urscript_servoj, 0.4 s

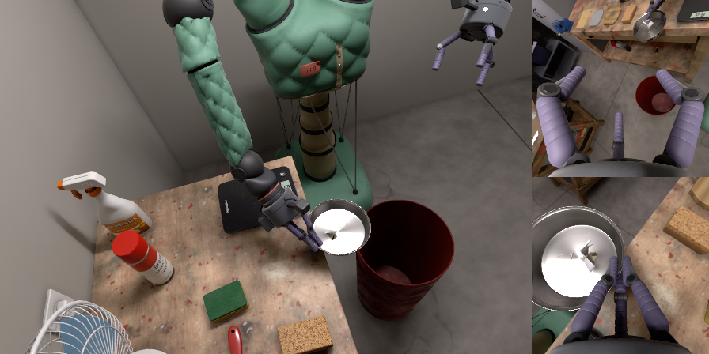R joints 18 52 23 70 94 22 -2, 731 -199 945, 64 42 -64, 76 -47 45, 7. L joints 21 6 28 110 86 35 27, 555 193 1179, 63 -58 -51, -72 -69 -10, 102. Torso joints 379. Camera 1074 -251 1728, -59 -2 -81, 21 96 -17
servoj([0.3164, 0.9084, 0.3962, 1.2228, 1.6418, 0.3823, -0.0433]) # right
rq_move(236) # right
servoj([0.3620, 0.1019, 0.4803, 1.9158, 1.5048, 0.6121, 0.4768]) # left
rq_move(0) # left
set_torso([0.379])

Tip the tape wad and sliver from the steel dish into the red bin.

servoj([0.2137, 1.0848, 0.3332, 1.1515, 1.4997, 0.4761, -0.1882]) # right
rq_move(254) # right
servoj([0.3634, 0.1029, 0.4821, 1.9151, 1.5065, 0.6133, 0.4733]) # left
set_torso([0.380])
